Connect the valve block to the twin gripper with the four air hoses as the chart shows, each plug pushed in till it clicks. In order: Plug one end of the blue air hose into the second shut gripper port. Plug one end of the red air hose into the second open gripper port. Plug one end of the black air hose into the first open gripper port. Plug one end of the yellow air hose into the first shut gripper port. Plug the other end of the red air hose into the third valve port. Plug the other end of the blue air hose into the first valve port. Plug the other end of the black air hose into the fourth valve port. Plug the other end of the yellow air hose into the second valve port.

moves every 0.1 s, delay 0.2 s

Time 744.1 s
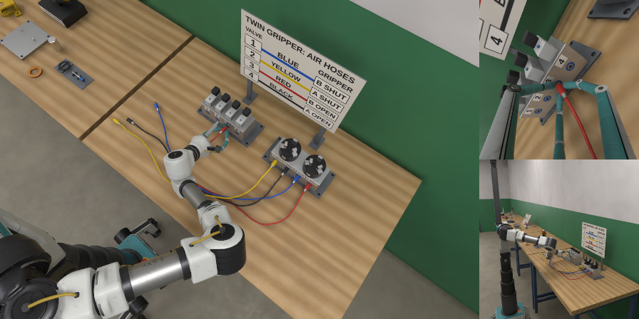C568 R487770392546551573473586457019t500485698i514509699m486509699e493691270

R492500494497505503500
R489500492496506503500
R488500491495506503500
R490500492496505502500t500499500
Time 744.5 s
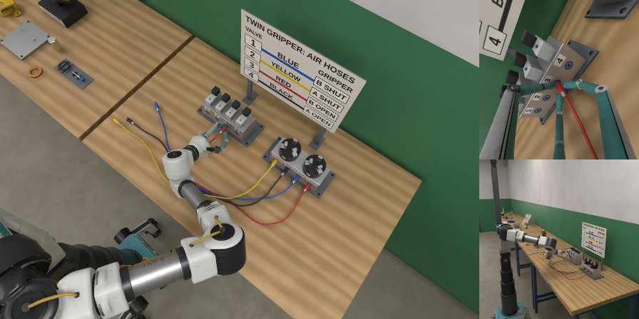C568 R486771391548553570470585456020t500485698i514509699m486509699e493691271

R493500495497504502500t500498500i501500500m499500500
Rt500497501i502500501m498500501
R497499499
hold
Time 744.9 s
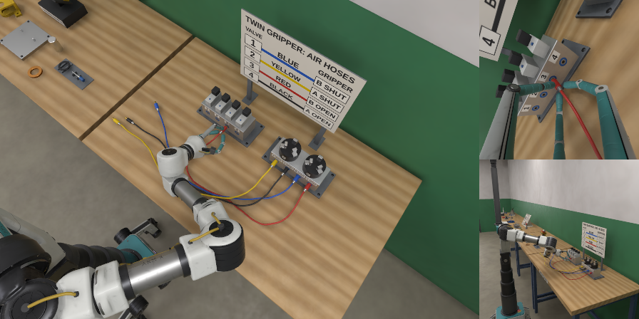C568 R484771388549557566466582455021t500483698i514509699m486509699e493691273

hold
hold
Rt500505500i496497500m505497500
hold
Rt500505500i495497500m505497500
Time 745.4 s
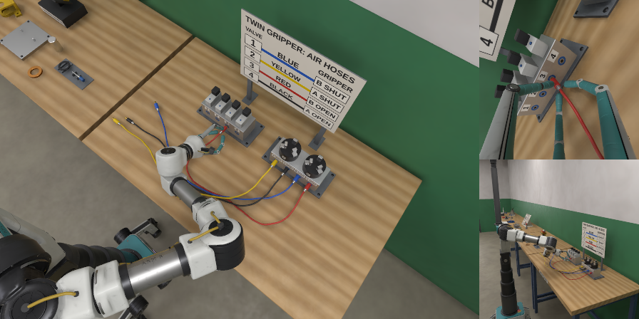C568 R483771388550557565465582455021t500483699i515509700m485508700e493691273

Rt500499500i495498500m505497500
Rt500499500i495498500m505497500
Ri495497500m506497500
R500498501t500504499i496498498m505497498
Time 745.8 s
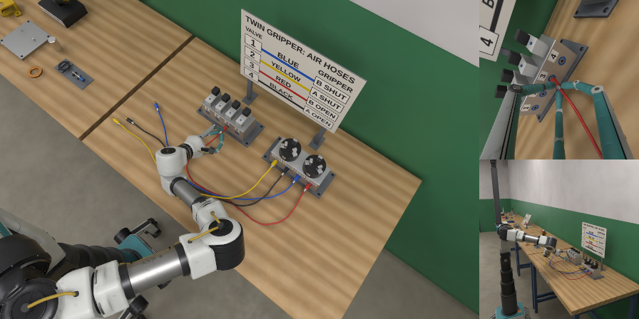C568 R483771388550557565465582455011t500485700i509505700m491505701e493691273

R502496503t500510497i489494495m512494494e501495500
R505494506t500515495i482490492m518490491e500494503
R507493509t500514495i481489492m519489491
R509493511
R510493513i482489492
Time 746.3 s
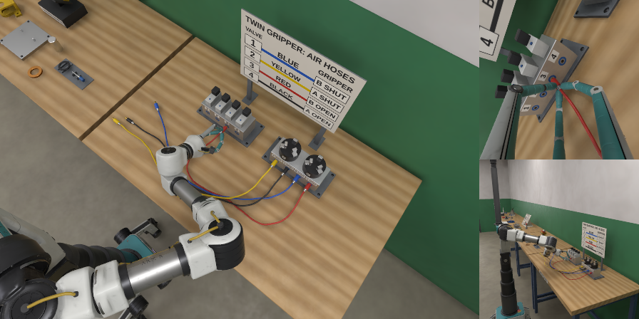C568 R484771389549558565465582454007t500489698i508505699m492505700e493689274

R511493514
R511493514t500507498
R510493513
hold
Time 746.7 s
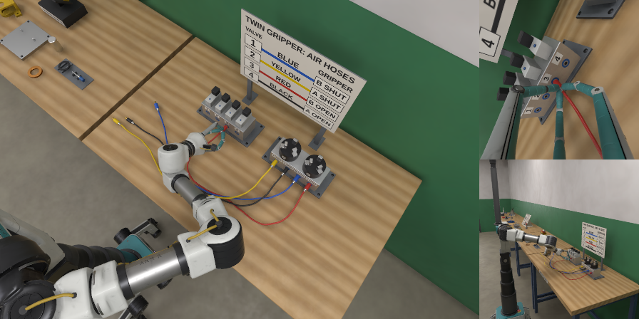C568 R485770391549558565464581454005t500495696i509508700m492506700e492688275

R507495509
R505497506
R502499503
R500501500
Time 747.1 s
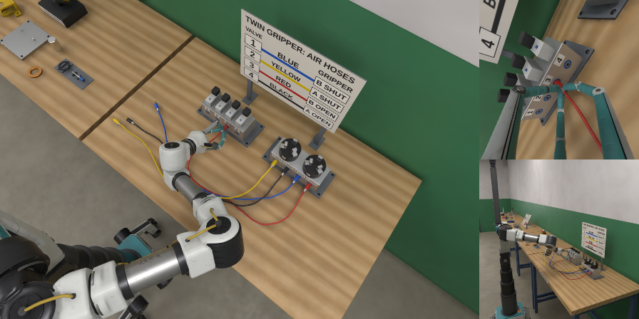C568 R486769391549559564464581453006t500497696i509511700m493509699e492688275

R498502498
R497501497
R497501497
R498500498
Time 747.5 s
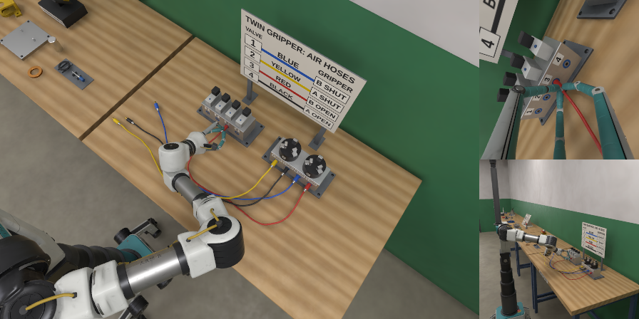C568 R485770391549558565464581454005t500494697i509507700m492505699e492689274

hold
hold
hold
hold
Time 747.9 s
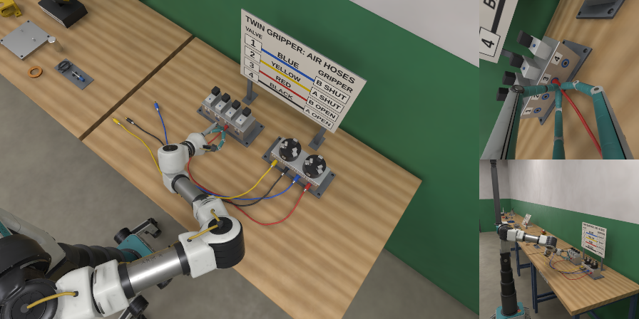C568 R485770390550557565465582455004t500493697i509505700m492502699e492689274

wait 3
R500499499
hold
hold
R499499500
hold
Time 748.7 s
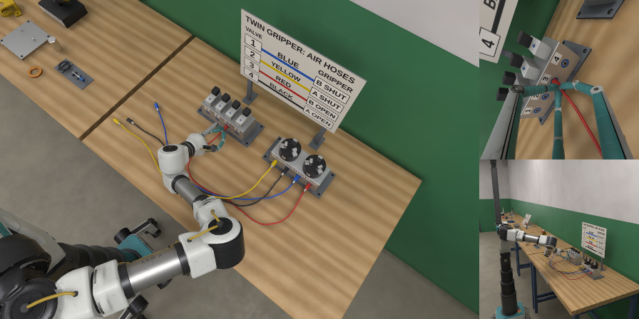C568 R485770390550557565465582455004t500493697i509505700m492502699e493689274

hold
Rt500506498i483491493m516493493
Rt500499500i492496496m507499497
Rt500492502i503502499m496505500
Rt500490502i507504499m492508500
Rt500490502i507505500m492508500
Rt500496501i504503501m495504501
Rm499500500
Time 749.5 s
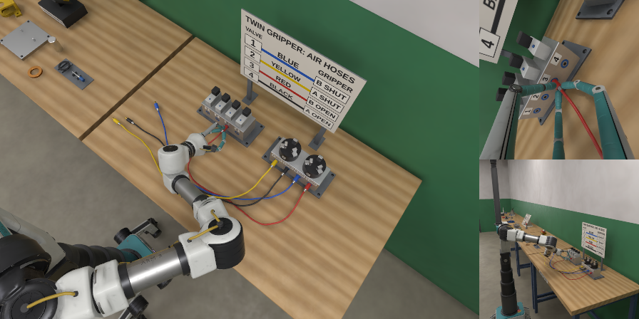C568 R485770390550557565465582455019t500483699i514508699m487508699e493689274

Rt500501500
R497496498t500496500i504502500m496502500
R495492494500498500500
R488484491500495500500t500496500i504502500m496502500
R477476488500490500500t500494500i505503500m495503500
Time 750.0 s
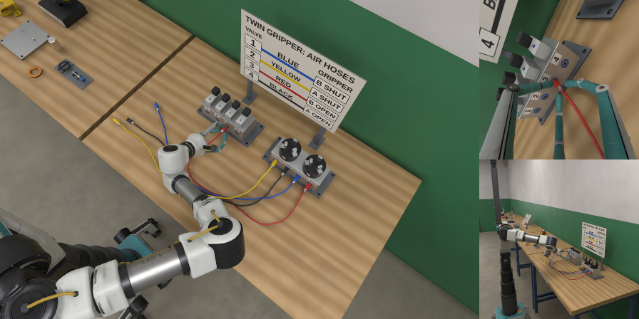C568 R485770389549558565465582454032t500478700i519511700m481511699e493689273

R464476494499483500500
R453484508499477500500e504483495
R446493522498472500500
R443500531498469500500
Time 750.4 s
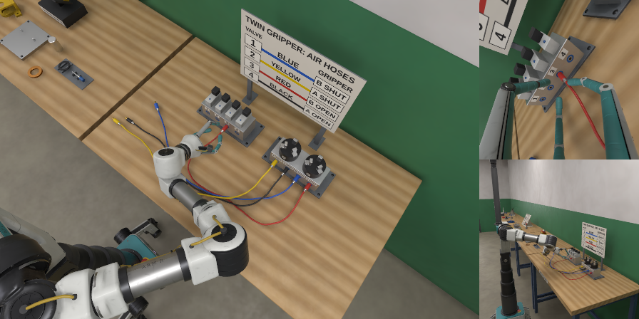C568 R476763388539558571472582449043t500472700i524514700m476514700e495684269

R441501535498468500500
R441502536498467500500
R440502537498467501500
R441502537498467501500
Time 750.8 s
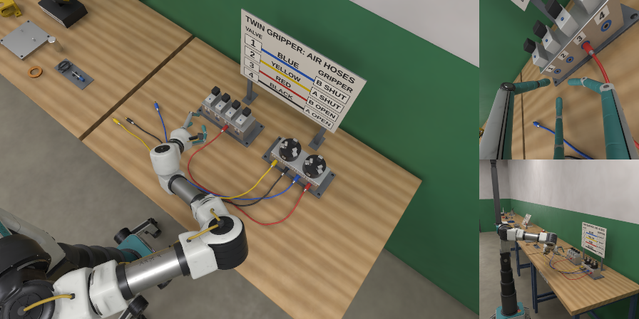C568 R456764398515559579490580441044t500472700i524514700m476514700e493682275

R442503537498469501500
R444504535499470501500
R449506532499474501500
R455510529499479500500
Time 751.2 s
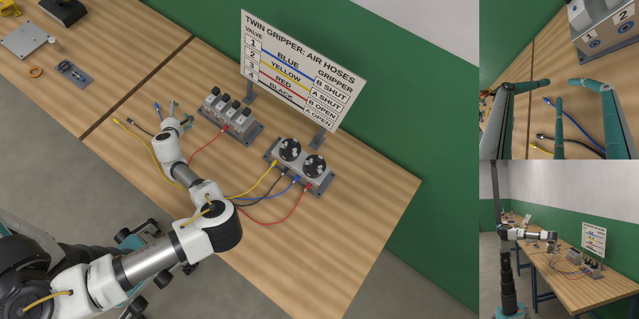C568 R437765410487561578510579440044t500472700i524514700m476514700e488680285

R462512523499485500500
R470512518500489500500
R479509512
R488505507
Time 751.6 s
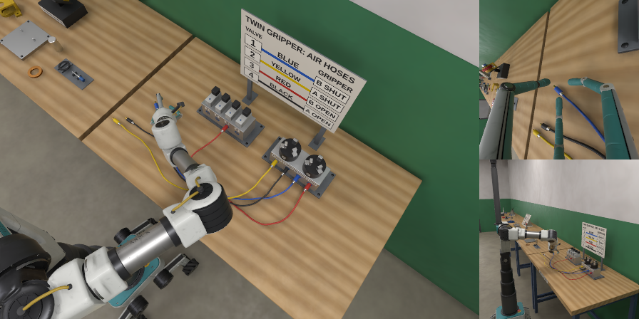C568 R423769417472562574521579442044t500472700i524514700m476514700e482682294

R493502503500498500500
hold
hold
hold
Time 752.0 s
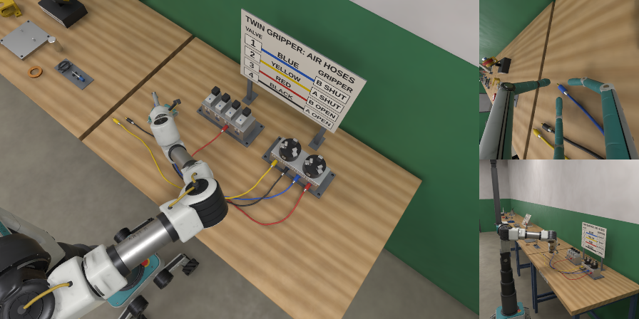C568 R420771419470562573523579443044t500472700i524514700m476514700e481684296

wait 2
R496502502t500506500i495497500m504497500
R492506504
R487513507t500503499i497498499m503498499
R484517510500499500500t500507498i491495497m509495497
R486520509t500500501i501500500m501500500
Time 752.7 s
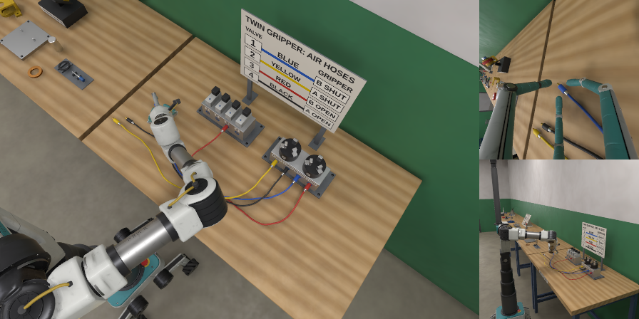C568 R419772420469562573523579443034t500477700i520512700m479512699e479685297

R490520507t500500501i500500501m500501501
R494516504t500499500i501501501m499501501
R497512502t500506498i493496498m506496498
Rt500502500i499499500m501500500
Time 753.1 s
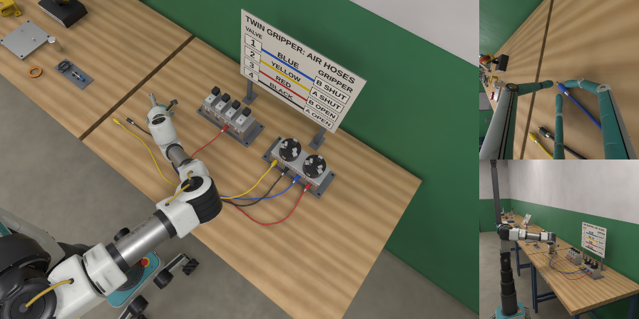C568 R415778422469562572524579443029t500479700i518510699m482511699e476691300

Ri499500500m501501500
Rt500504499i494499499m505499499
Rt500506498i493498499m506498499
Rt500508498i491497498m509497498
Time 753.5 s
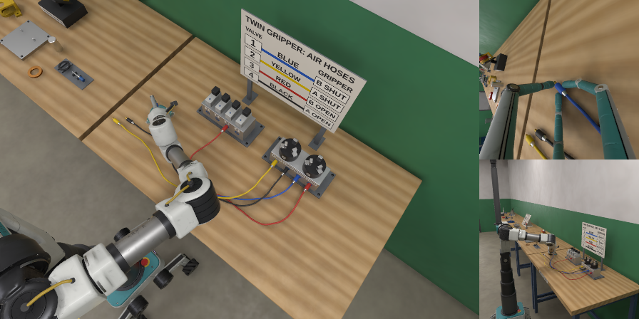C568 R415780423469561572524579443020t500481699i514506698m486506697e476693300

R498501500i492498498
Rt500505499i491498498m509498498
R498499500t500504499m509498498
R499494499i491498497
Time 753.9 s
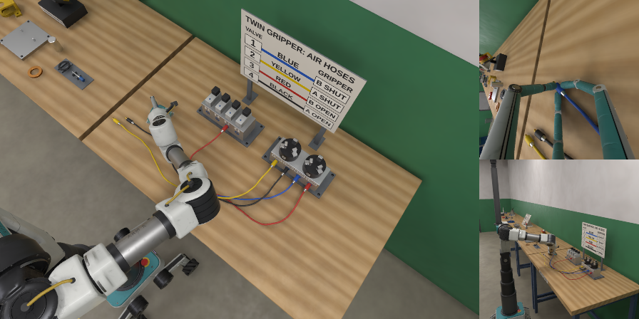C568 R415780423469562572524579443011t500488697i511504698m488504697e476693300

R499487499
R500479498i490497497
R500474497m510497497
R500477497t500502500
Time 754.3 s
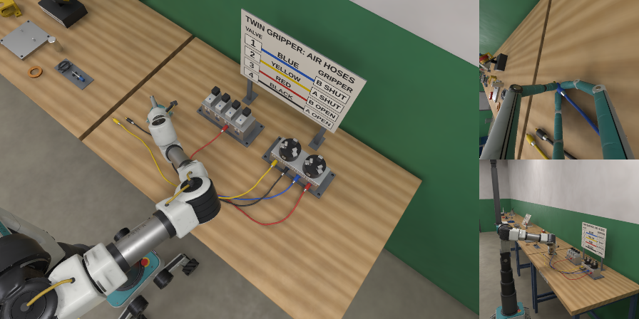C568 R415778423469562572524579443010t500490697i511504698m488504698e476691300

R499485498
R499492499
Rt500502499
hold
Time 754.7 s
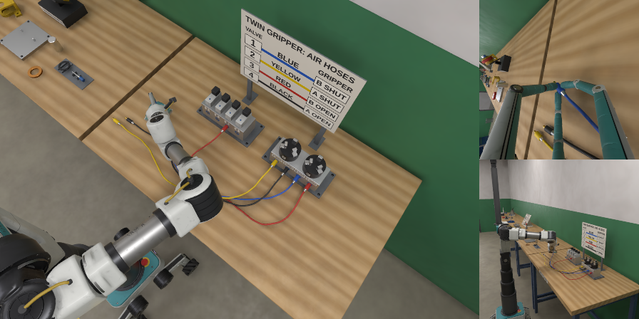C568 R415772422469562572524579443010t500490698i511504698m488504698e478685299

Ri490498497
hold
Ri490498496
R499498500m511498496
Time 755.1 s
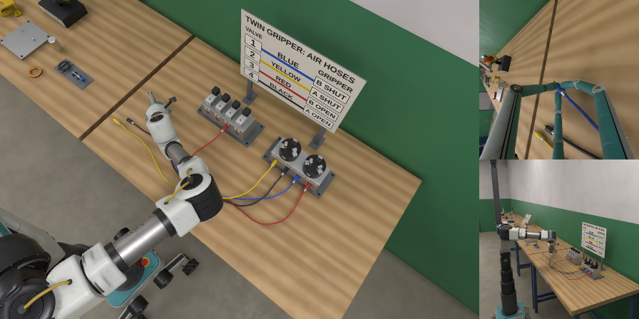C568 R416772422469562572524579443010t500490697i511504698m488504698e478685299

R501496498500502500500
R505494495500505500500
R512489489501511500500t500501500
R518485484501516500500i489497497
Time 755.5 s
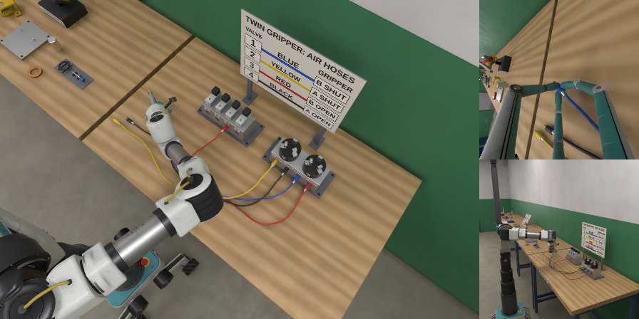C568 R416771422470562573523579443010t500490697i511504698m488505698e478684299

R524484480501521499500
R528486477500524500500i489498497
R531490476500525499500i489498496
R532493476500526500500m511498497
